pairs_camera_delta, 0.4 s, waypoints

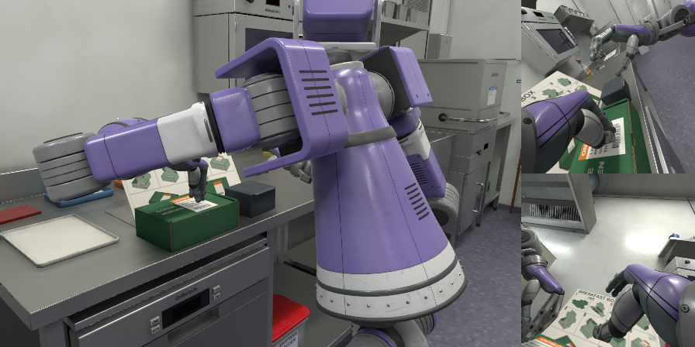R -44 -38 1135, -92 30 25, -30 -95 5, 63, tips 15 8 125, 21 86 125, 4 86 126, -13 87 121. L -159 60 1071, 5 91 41, -35 40 -85, 0, tips 14 -41 124, 21 -52 126, 4 -51 125, -13 -52 121. Base. Camera 1344, 1 -97 -26

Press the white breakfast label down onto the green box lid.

R: position x=+0 y=+0 z=+0 rotation rx=-0.1 ry=+0.1 rz=-0.1 grip=+10 thumb thumb_x=+0 thumb_y=-5 thumb_z=+0 index index_x=+0 index_y=+5 index_z=+0 middle middle_x=+0 middle_y=+5 middle_z=+0 ring ring_x=+0 ring_y=+5 ring_z=+0 | L: position x=-25 y=-12 z=-46 rotation rx=+0.0 ry=+0.1 rz=-0.1 grip=+14 thumb thumb_x=+1 thumb_y=+8 thumb_z=+0 index index_x=+0 index_y=-10 index_z=+0 middle middle_x=+0 middle_y=-9 middle_z=+0 ring ring_x=+0 ring_y=-9 ring_z=+0 | base forward=+0 left=+0 turn_left=+0.0
